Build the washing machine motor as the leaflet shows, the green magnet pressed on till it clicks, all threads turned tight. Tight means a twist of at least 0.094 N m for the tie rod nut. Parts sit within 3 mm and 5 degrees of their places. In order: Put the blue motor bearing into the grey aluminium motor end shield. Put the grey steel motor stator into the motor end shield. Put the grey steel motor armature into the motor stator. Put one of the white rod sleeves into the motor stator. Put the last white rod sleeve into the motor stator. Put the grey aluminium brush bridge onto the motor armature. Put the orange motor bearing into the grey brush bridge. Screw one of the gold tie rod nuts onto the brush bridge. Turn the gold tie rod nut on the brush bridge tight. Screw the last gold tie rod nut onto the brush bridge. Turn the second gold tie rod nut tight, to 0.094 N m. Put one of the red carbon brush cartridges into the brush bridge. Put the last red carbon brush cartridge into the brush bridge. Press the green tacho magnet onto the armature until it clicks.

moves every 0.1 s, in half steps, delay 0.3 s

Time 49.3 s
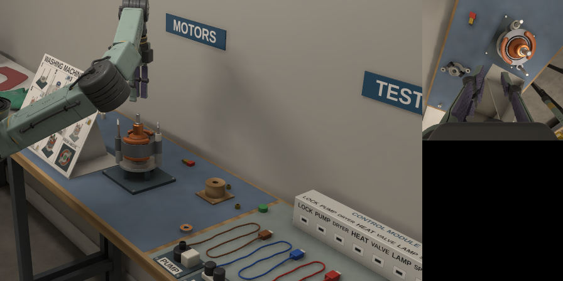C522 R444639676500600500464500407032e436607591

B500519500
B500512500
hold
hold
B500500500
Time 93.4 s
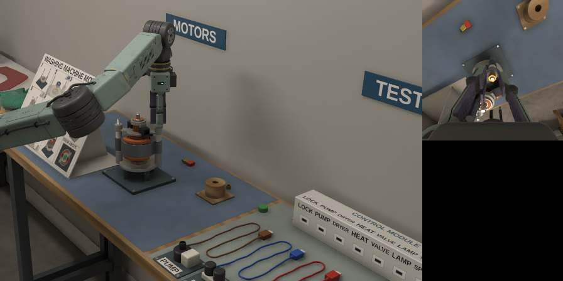C522 R464651652500600500526500404023e425619576

R500500500
R502500501500500500477
hold
R500500500
hold
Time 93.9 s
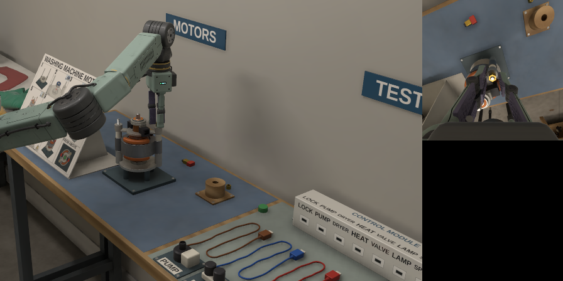C522 R465651652500600500535500406023e425620576

hold
hold
hold
hold
R498500499500520500500
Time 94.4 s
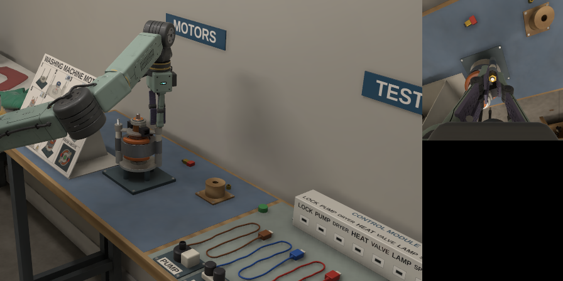C522 R465651652500600500535500406012e426620576

R498500499500554500500
R498500499500586500500
R498500499500606500500e481464497
R498500499500614500500
R498500499500616500500
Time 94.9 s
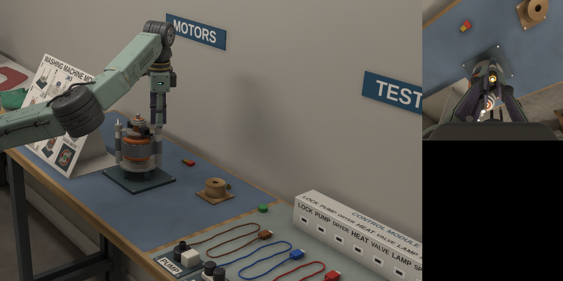C522 R465651652500600500511500401012e425619576

R498500499499614502500e493486501
R498500499499616502500
R500500500500614500500e500500500
R499500502500616500500e503506499
R499500502500616500500e504506500
